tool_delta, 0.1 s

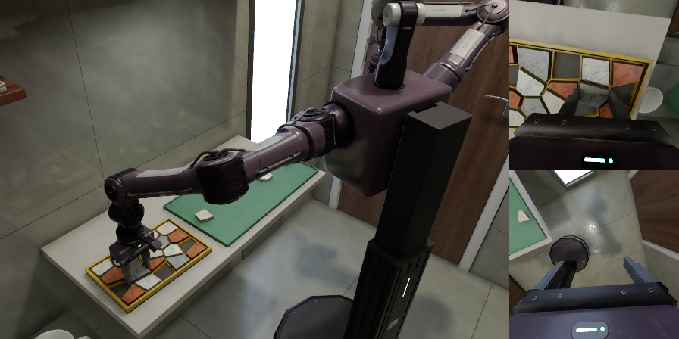R 488 594 1458, 0 100 0, 83 0 56, 110. L -290 876 779, 0 100 0, -61 0 -79, 52. Base. Camera 908, 2 56 83, 100 -3 0

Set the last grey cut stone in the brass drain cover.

R500500500500500500500 L500500500500500500515 B500500500
